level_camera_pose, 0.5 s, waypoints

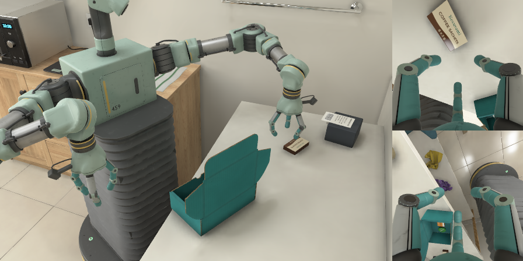R -283 663 689, 5 100 -5, -22 6 97, 56, tips 0 -36 146, 31 18 146, -31 18 147. L 316 747 1082, 0 100 -1, 67 0 -75, 69, tips 0 43 147, 37 -21 147, -37 -21 147. Base. Camera 848, -2 56 83, 100 3 0
R429666422505600495478506597056t500500500i500500500m500500500 L579687521500600499567500425069t500500500i500500500m500500500 B500500500

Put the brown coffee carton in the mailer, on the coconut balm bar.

L593688533500600500567500426069i500500499
